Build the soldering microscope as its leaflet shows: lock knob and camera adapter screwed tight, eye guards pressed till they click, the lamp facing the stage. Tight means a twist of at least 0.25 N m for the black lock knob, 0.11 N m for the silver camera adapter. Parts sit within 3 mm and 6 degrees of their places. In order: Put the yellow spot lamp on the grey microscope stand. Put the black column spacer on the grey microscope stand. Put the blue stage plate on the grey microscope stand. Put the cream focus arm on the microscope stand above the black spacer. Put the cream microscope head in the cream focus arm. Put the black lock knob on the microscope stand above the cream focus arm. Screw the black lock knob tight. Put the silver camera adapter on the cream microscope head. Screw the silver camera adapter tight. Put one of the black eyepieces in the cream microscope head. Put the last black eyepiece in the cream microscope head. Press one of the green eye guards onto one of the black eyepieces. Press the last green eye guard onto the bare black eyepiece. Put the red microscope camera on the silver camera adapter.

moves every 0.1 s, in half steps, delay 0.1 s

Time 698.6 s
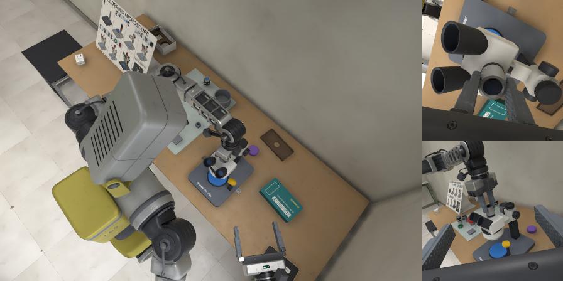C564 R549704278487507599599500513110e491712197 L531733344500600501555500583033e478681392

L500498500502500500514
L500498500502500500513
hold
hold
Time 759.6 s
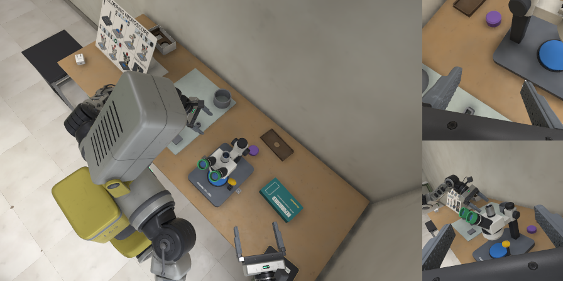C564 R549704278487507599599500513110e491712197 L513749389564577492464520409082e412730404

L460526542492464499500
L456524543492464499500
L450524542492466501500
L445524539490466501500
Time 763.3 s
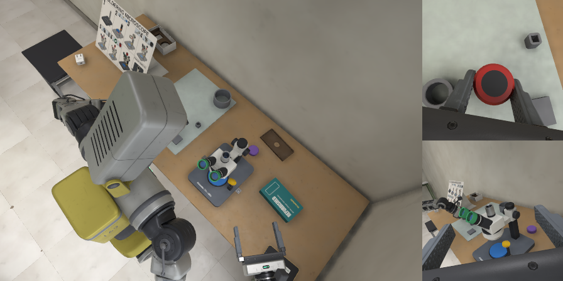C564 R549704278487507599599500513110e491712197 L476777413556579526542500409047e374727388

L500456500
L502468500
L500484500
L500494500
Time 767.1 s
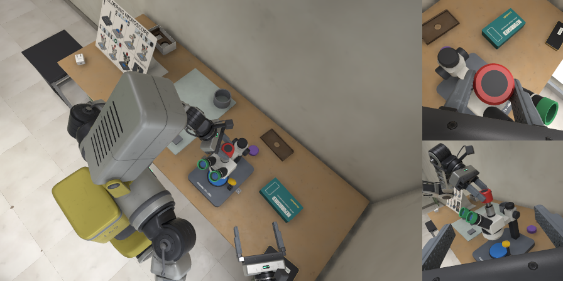C564 R549704278487507599599500513110e491712197 L533720344560578485474502404047e461719396

L500520500
L500518500
L500516500
hold
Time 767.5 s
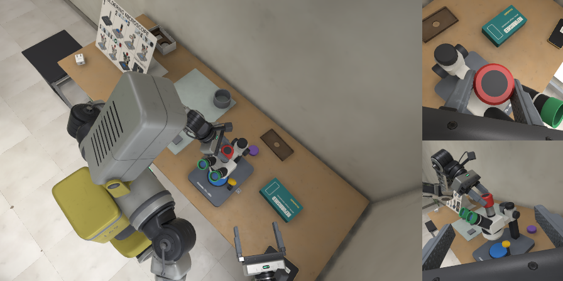C564 R549704278487507599599500513110e491712197 L533724344560579485474502404047e459720396

L500504500
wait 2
L500504500502500502519
hold
L500504500500500500500
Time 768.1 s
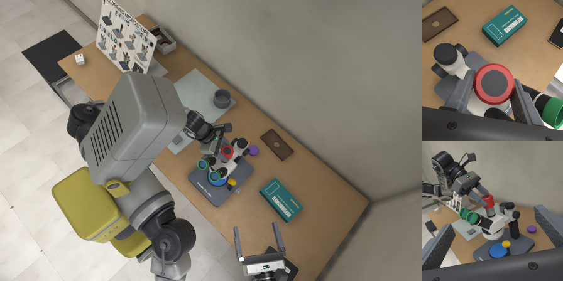C564 R549704278487507599599500513110e491712197 L533725344560579486474502404065e459721396

hold
hold
hold
L496484501
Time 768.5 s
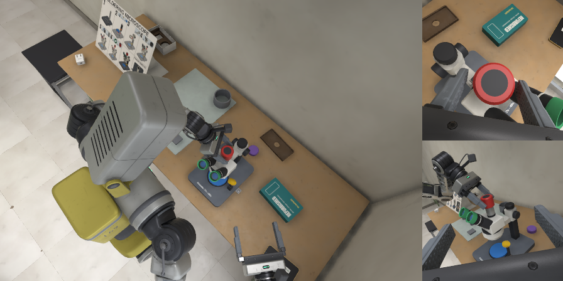C564 R549704278487507599599500513110e491712197 L533725344560579485474502404066e459721396

L492466503
L489450506
L484442515
L477440534
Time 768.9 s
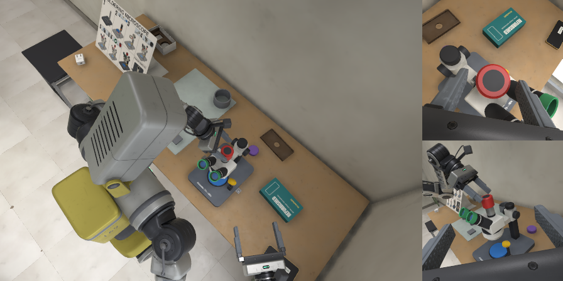C564 R549704278487507599599500513110e491712197 L531715345560578485474502404066e461716398

L469442553e479462537
L470446559e467454549
L472454557500500500540
L480468545500500500540
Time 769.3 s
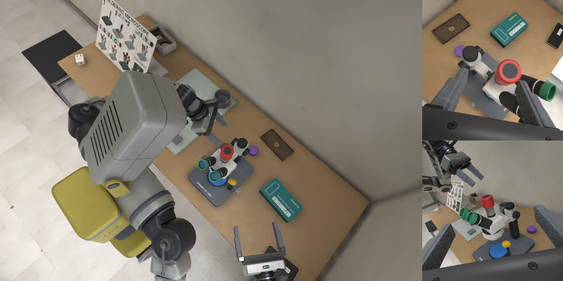C564 R549704278487507599599500513110e491712197 L524704357560578485474502404078e455707407

L486478530500500500533e479480521
L494488515e488482514
L499498504e495492505
hold
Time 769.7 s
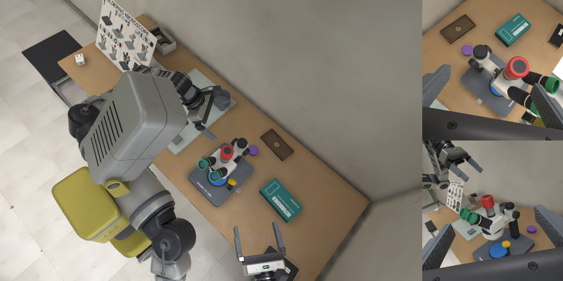C564 R549704278487507599599500513110e491712197 L522701361560578485474502404110e452704410

hold
L500500500
hold
hold
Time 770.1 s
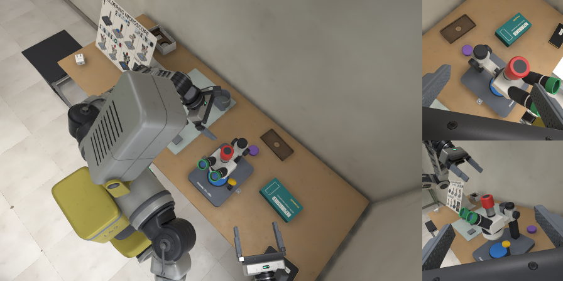C564 R549704278487507599599500513110e491712197 L522701361560578485474502404110e452704410

hold
hold
hold
hold
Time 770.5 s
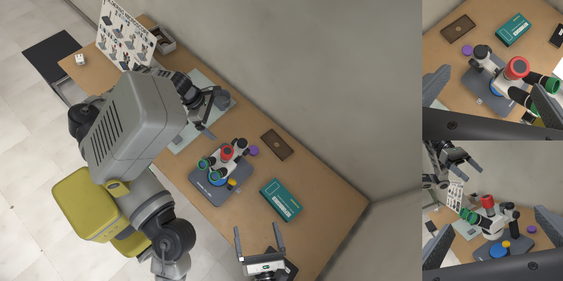C564 R549704278487507599599500513110e491712197 L522701361560578485474502404110e452704410

done
